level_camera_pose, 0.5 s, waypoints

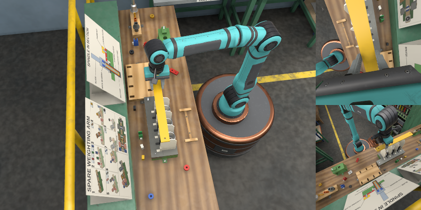R 1 1118 666, 3 99 -16, -99 0 -13, 40. Camera 2227, 0 89 45, 100 0 0
R500780416503599484401500487040

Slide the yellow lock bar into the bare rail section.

R488807414503598483401500486000
